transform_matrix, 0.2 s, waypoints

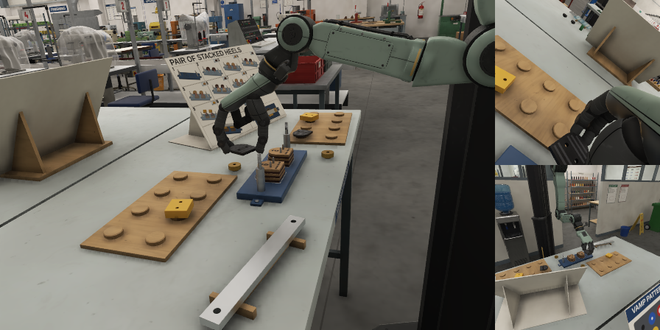R 339 -343 95, 0 0 -100, 63 -77 0, 54, tips 19 19 148, 31 94 150, 7 92 149, -14 52 67. Base. Camera 748 337 368, -48 -79 -38, -84 54 -7
matrix: 0.773 0.635 0.004 0.339 0.635 -0.773 -0.001 -0.343 0.002 0.003 -1.000 0.095; gripper: 0.054; thumb: 0.019 0.019 0.148; index: 0.031 0.094 0.150; middle: 0.007 0.092 0.149; ring: -0.014 0.052 0.067
base: 0.000 0.000 0.000

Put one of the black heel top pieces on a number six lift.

matrix: 0.627 0.779 -0.005 0.313 0.779 -0.627 0.000 -0.326 -0.003 -0.004 -1.000 0.098; gripper: 0.039; thumb: 0.020 0.035 0.146; index: 0.030 0.085 0.149; middle: 0.008 0.086 0.148
base: 0.000 0.000 0.001
